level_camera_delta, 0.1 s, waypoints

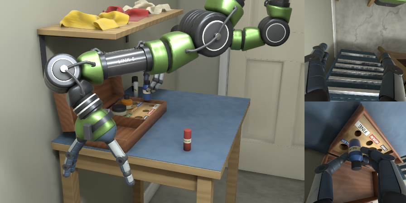R -18 453 1463, -39 90 -21, 45 -1 -89, 27, tips 0 -23 145, 12 20 146, -12 22 147. L -121 434 752, 0 100 0, 95 0 -31, 126, tips 0 75 145, 12 -74 147, -12 -74 147. Base. Camera 559, 0 33 94, 100 0 0

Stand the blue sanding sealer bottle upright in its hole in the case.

R451512521501503500486t500511496i500490497m500490497 L499501500500500500500
